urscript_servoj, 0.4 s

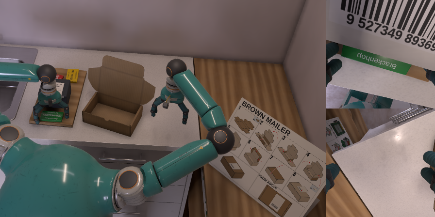R joints 133 79 -74 103 116 -106 -33, 460 -233 1071, -1 0 -100, -1 100 0, 107, tips 0 -63 146, 12 61 146, -12 61 147. L joints 115 92 -69 134 -70 90 14, 371 241 943, 0 0 -100, 57 -82 0, 103, tips 0 60 145, 12 -60 146, -12 -59 147. Torso joints 381. Base. Camera -697 -504 2246, 70 18 -69, 34 -94 9
servoj([2.3244, 1.3868, -1.2957, 1.7934, 2.0330, -1.8461, -0.5809]) # right
rq_move(39) # right
set_thumb([0.000, -0.063, 0.146]) # right
set_index([0.012, 0.061, 0.146]) # right
set_middle([-0.012, 0.061, 0.147]) # right
servoj([2.0047, 1.6074, -1.2127, 2.3314, -1.2293, 1.5728, 0.2396]) # left
rq_move(47) # left
set_thumb([0.000, 0.060, 0.145]) # left
set_index([0.012, -0.060, 0.146]) # left
set_middle([-0.012, -0.059, 0.147]) # left
set_torso([0.381])
set_base([0.000, 0.000, 0.0000])

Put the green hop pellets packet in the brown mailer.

servoj([2.0041, 1.6098, -1.2119, 2.3319, -1.2284, 1.5697, 0.2371]) # left
rq_move(102) # left
set_thumb([0.000, 0.047, 0.145]) # left
set_index([0.012, -0.044, 0.146]) # left
set_middle([-0.012, -0.044, 0.147]) # left
set_base([0.000, 0.000, 0.0001])
